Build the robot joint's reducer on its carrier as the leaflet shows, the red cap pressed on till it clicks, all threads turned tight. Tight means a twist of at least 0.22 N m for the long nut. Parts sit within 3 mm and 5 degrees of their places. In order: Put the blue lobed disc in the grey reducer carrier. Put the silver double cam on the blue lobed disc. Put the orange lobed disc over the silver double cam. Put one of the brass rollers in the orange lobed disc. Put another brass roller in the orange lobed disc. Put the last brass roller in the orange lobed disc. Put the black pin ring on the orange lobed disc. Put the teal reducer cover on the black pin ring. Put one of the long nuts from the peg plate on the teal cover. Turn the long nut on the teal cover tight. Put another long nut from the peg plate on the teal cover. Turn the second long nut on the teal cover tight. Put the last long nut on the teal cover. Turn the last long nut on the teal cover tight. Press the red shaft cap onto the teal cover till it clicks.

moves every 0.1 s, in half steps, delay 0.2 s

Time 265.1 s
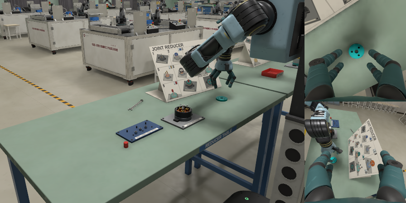C522 R600545627424557469449479584111t519434631i519566631m481566631r481434631e704547616 L587611584500600505599499515060t519538631i519462631m481463631r481538631e540566519

hold
L501500497500500500500
hold
hold
L499514496
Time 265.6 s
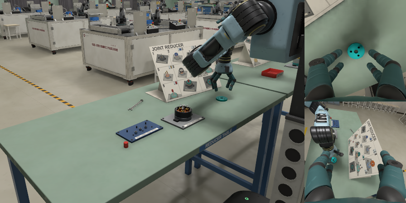C522 R600545626424557469449479583111t519434631i519566631m481566631r481434631e704547616 L588614584500600500599500516060t519538631i519462631m481463631r481538631e543567521

L503532493
L503550493
L505560492e506510491
L501554494
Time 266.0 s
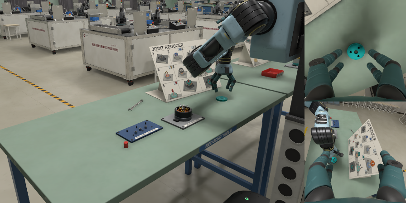C522 R600545627424557469449479583111t519434631i519566631m481566631r481434631e704547616 L588617583500600500599500516060t519538631i519462631m481463631r481538631e544568521

L501542494
L501524497
hold
hold
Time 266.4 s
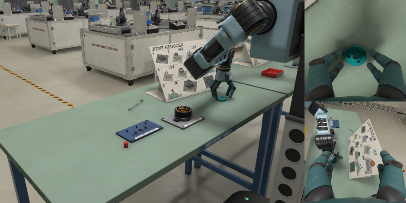C522 R600545626424557469449479583111t519434631i519566631m481566631r481434631e704547616 L588626583500600500599500516060t519538631i519462631m481463631r481538631e545569520

hold
hold
Lt500495500i500505500m500505500r500495500
hold
Lt500495500i500505500m500505500r500495500
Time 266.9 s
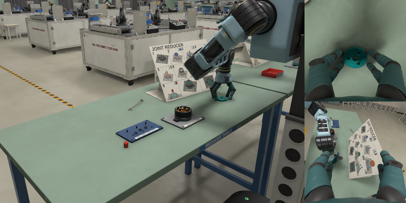C522 R600545626424557469449479583111t519434631i519566631m481566631r481434631e704547616 L589627583500600500599500516059t519538631i519462631m481463631r481538631e545570520

Lt500495500i500505500m500505500r500495500
Lt500495500i500505500m500505500r500495500
Lt500495500i500505500m500505500r500495500
Lt500500501i500501500m500501500r500499500
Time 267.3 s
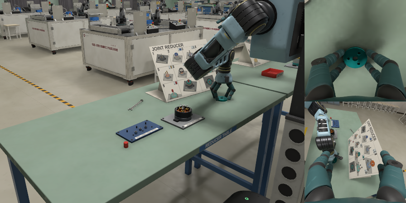C522 R600545626424557469449479583111t519434631i519566631m481566631r481434631e704547616 L589627583500600500599500516047t519531631i519468631m481468631r481532631e545570520

Lt500494499i500510498m500510498r500490498
Lt500488497i500520495m500520495r500481495
Lt500483495i500526492m500526492r500474492
Lt500489497i500518495m500518495r500482495
Lt500491498i500515496m500516496r500484496
Lt499490498i500517495m500517495r500483495
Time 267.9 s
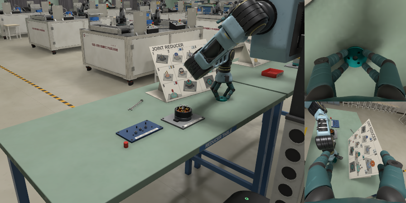C522 R600545626424557469449479583111t519434631i519566631m481566631r481434631e704547616 L589626583500600500599500516032t519524630i519476630m481476630r481525630e545569520

Lt499489498i500518495m500518495r500482495
Lt499488497i500519494m500520494r500481494
Li500521493m500521493r500479493
L498502497500502500500t499487496i500522492m500523492r500478492
L498480497504510499500
L497452495510520501500
L496420493519538504500
L493402490528552506500
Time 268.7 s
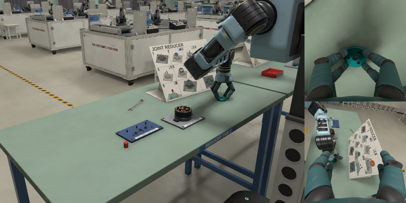C522 R600545627424557469449479583111t519434631i519566631m481566631r481434631e704547616 L589626583500600501599500514032t519524630i519476630m481475630r481524630e545569519

L486398485527566509500e441456486
L476400482525574512500e435448485
L459412474521578517500e433442477
L444428465516578521500e430442459
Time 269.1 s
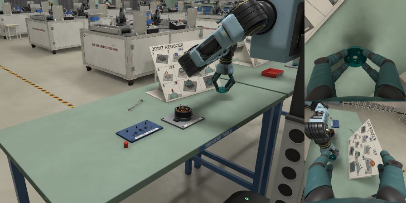C522 R600545626424557468449479583111t519434631i519566631m481566631r481434631e704547616 L587611582499599514599502488032t519524630i519476630m481475630r481524630e537565517

L428452456513572523500e432446439
L421474452510562522500e435452423
L428490456509548518500
L442498466506532513500
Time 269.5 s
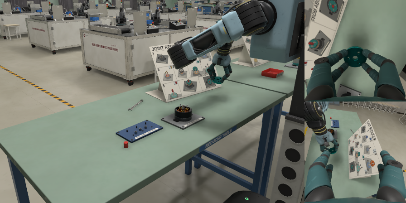C522 R600545627424557468449479583111t519434631i519566631m481566631r481434631e704547616 L579599578497597526584516448032t519524630i519476630m481475630r481524630e526556511

L465500480504518507500
L483500489
hold
hold
